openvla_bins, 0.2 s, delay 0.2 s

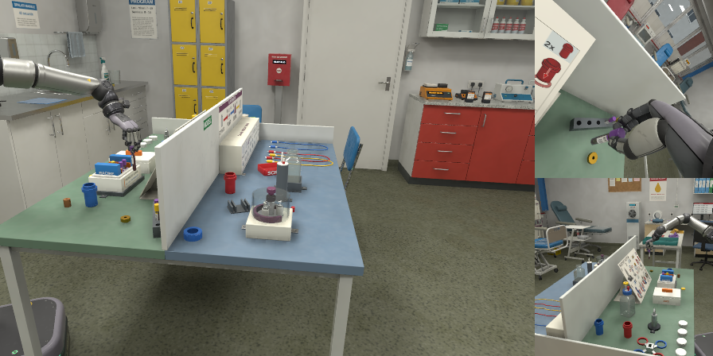R -430 -95 1197, -2 94 35, 86 20 -47, 8, tips 13 26 104, 20 48 105, 5 47 106, -9 36 47. Base. Camera 560, 3 -94 -34

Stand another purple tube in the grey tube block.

109 118 146 127 137 131 0 128 128 128 128 128 128 128 128 128 128 128 128 128 128 128
